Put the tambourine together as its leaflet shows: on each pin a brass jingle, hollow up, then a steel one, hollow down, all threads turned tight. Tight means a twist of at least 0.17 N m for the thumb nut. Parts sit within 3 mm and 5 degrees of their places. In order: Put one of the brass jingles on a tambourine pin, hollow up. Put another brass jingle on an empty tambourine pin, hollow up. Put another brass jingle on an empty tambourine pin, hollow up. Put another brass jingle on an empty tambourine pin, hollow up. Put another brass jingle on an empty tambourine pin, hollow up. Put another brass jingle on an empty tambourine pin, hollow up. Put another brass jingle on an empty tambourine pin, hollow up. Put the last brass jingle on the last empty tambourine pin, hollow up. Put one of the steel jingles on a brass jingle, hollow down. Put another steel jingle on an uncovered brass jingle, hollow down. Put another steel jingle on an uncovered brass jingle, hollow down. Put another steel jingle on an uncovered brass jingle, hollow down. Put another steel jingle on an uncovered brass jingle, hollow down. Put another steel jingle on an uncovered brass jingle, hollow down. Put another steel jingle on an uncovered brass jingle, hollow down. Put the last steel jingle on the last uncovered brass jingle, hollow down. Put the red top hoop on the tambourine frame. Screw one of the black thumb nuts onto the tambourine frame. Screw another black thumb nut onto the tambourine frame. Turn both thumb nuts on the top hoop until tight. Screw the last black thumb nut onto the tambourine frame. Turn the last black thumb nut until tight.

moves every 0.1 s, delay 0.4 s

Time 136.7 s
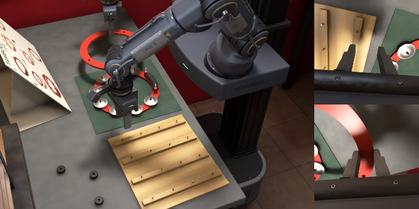C545 R456722567500600500490500599025e487597597 L471724453500600501448499585040e530614450

R526499473499513500500 L479512460
R522499480499512499500 L484520470
R513499489499507499500 L491524485
L496523495499500501500
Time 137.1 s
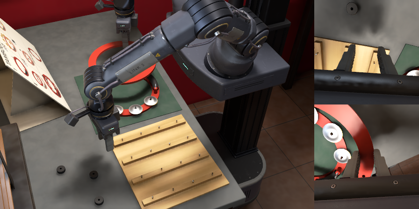C545 R471722549500600500509500600025e492596584 L460725432500600501449500586040e525624444

L499513500
hold
R500499501500500501500
hold
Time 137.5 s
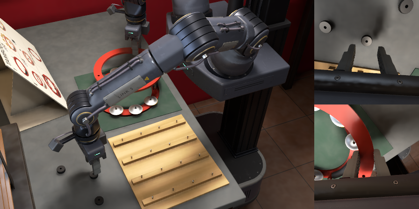C545 R480722540500600500524500597025e497595576 L453732419501600501449500586040e518636440

L501499501
hold
hold
L501499502
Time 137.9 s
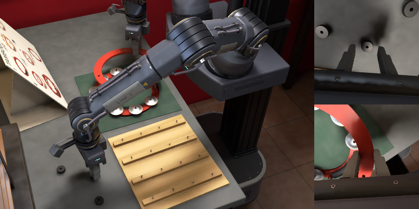C545 R480722540500600500524500597025e497595576 L452736418500600500449500586040e517638439

R500500502 L500498503
L500498502
hold
hold
hold
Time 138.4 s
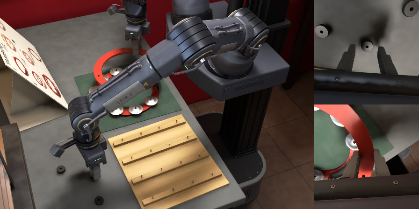C545 R480722540500600500524500597025e497595575 L453736419500600500449500586040e517637439

R498501493e495503497 L501506501
R496503486 L501513501
R495505484 L501515500
R496506486 L500511500500500500460
R498507491 L501505501
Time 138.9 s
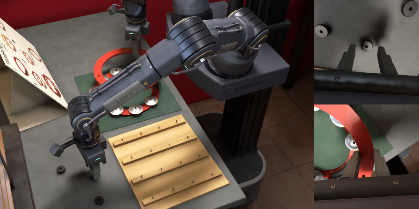C545 R479722540500600500524500597025e497595575 L452736419500600500449500586040e517637439

R499507495
R500506499
R500505500
R500504501 L500499501
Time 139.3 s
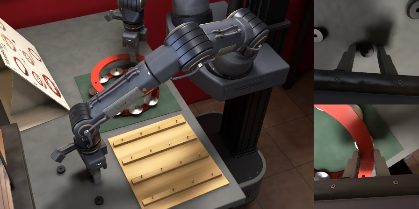C545 R477725533500600500524500597025e494598570 L452742419500600500449500586040e516641439

R500504502
R501503501
R501504501
R501505501
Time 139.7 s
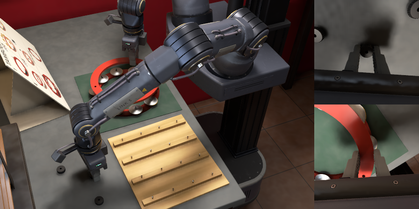C545 R477727532500600500524500597025e493600567 L453742419500600500449500586023e516641439

R500506501499500500500 L501497501
R500506501 L501487501e504497498
R501506501 L500476501
R501505501 L500469501
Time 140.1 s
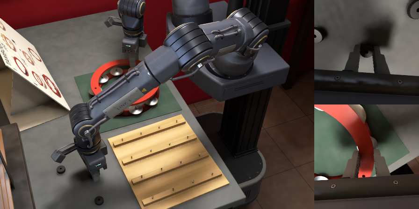C545 R477729532500600500524500597025e492601565 L452742419500600500449500586023e516641439

R501504501 L500470502
R500502501 L501481502
L501492501
hold
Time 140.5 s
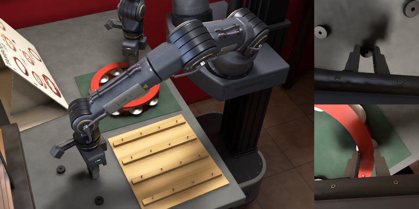C545 R477732533500600500524500597025e491602563 L452736418500600500449500586023e518639439

hold
R501499501500500500519
R501497501
R501488500
R500476500499497501500 L501497502500501500500
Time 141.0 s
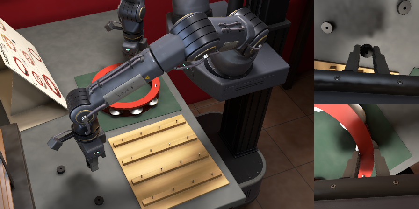C545 R477733533500600500524500597025e490603562 L453729419500600500449500586023e519634440

R500466502499483500500 L502488507500503500500
R499463505499466500500 L504480514500505500500
R494468516500458500500 L509481530500508500500
R489476528500456500500 L514487544500510500500
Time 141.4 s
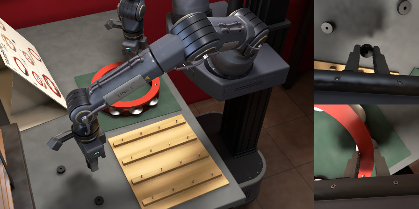C545 R477732533500600500524500597025e491602563 L452729419500600500449500586023e519635440

R484486537500456500500 L516493553500511500500
R482494540500455500500 L517497556500512500500
R482499542500455500500 L518499558500512500500
R482500541500456500500 L518499556500511500500
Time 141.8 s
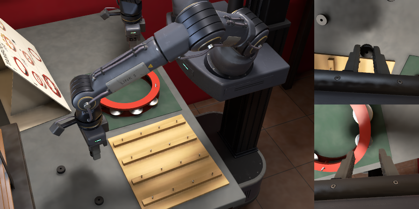C545 R475717536500600500477500597044e493596579 L455723427500600500457500590023e522629442

R483500541500455501500 L518499556501511500500e502487512
R484500538500456501500 L517499556501511500500e500490511
R485500535501455500500 L518499557500511499500e497491514
R487500530501458500500 L517499556500511500500
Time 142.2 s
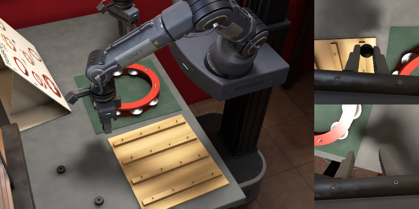C545 R468714553501600499424501564044e491596597 L462722450500600500472500596023e526619448

R489499525500470500500 L518500555500512500500
R491499521500483501500 L518499556501512500500
R495499513 L518499556501511500500
L518499556500511500500
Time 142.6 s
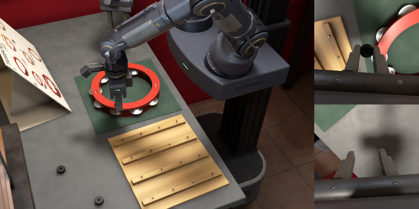C545 R461715568501600500400501506044e491597609 L469722474500600500488500599023e526613454

R501499500500500500500 L518500556500512500500
L518500555500512500500
L516500551501511500500
L515499545501511500500e484502520
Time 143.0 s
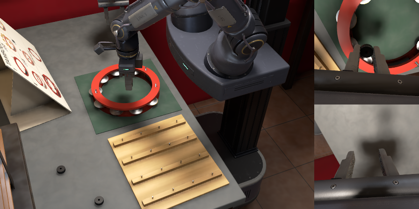C545 R457714575500600500401500484044e493597613 L476722497499600500505500600023e523610462

L512499535500511499500e486504515
L509499526500511500500
L505500515
hold
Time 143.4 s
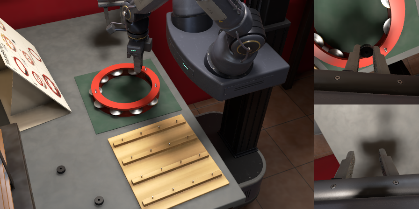C545 R458714575501600500401501484044e493597613 L482722519499600500521500598023e516608473

hold
hold
L501499500500501500500
hold
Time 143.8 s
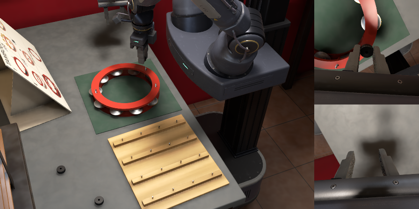C545 R458714575501600500401501484044e493597613 L485722528500600500533500595023e512609478

R501499499 L501499499500500500500
hold
hold
L501500500
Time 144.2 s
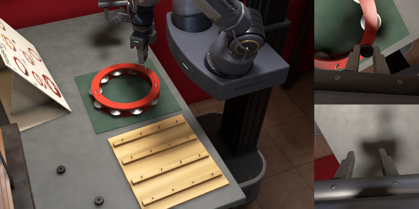C545 R458714575501600500401501484044e493597613 L485722528500600500533500594023e512609478

hold
L501501500
L505505499
L508510498
L508513498
L505512499500499500500
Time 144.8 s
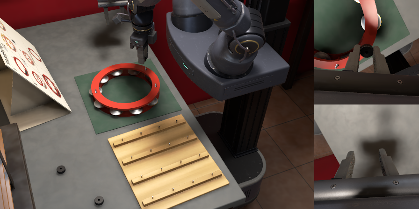C545 R457714575501600500401501484044e493597613 L485722528500600500533500594023e512610478

L503509499500492500500
L501505500500485500500
L501502500500481500500
L501502500500481500500
